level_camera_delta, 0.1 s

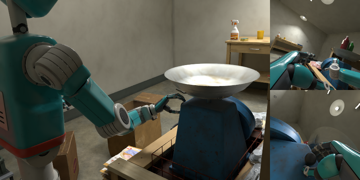R 144 325 809, 93 21 -31, 33 -87 37, 31, tips 10 10 82, 14 52 83, 3 51 83, -8 52 80, -19 54 73. L -247 315 880, 82 3 -57, -55 33 -77, 63, tips 10 8 81, 14 -69 82, 3 -70 83, -8 -70 80, -19 -69 68. Camera 1258, -2 30 95, 100 6 0

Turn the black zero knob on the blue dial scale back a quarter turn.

R500500500500500500492t500505500i500495500m500495500r500495500l500497499 L500500500500500500500
